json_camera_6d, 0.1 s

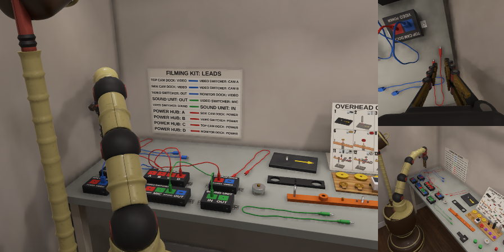R -385 50 1549, 1 94 34, -88 -15 44, 21. Base. Camera 1489, -4 -94 -33
{"arm": {"position": [-0.385, 0.050, 1.549], "rotation": [-0.469, 0.302, -0.830, -0.883, -0.149, 0.445], "gripper": 0.021}, "base": [0.000, 0.000, 0.000]}

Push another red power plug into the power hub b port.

{"arm": {"position": [-0.385, 0.052, 1.550], "rotation": [-0.469, 0.305, -0.829, -0.883, -0.153, 0.443], "gripper": 0.021}, "base": [0.000, 0.000, 0.000]}
